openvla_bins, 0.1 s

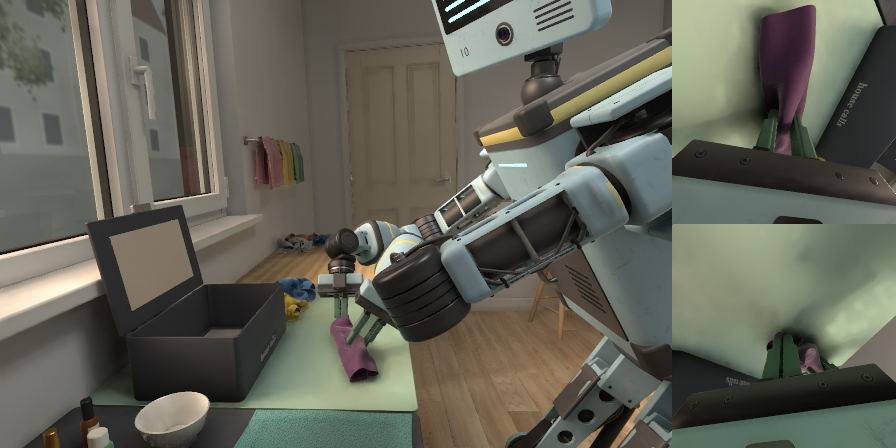R 12 240 958, -2 89 -45, 99 -4 -12, 2. L 45 245 840, -54 83 13, -84 -54 -5, 18. Base. Camera 389, -5 -99 -14

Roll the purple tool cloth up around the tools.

128 128 128 128 128 128 0 128 127 128 127 127 127 22 128 128 128
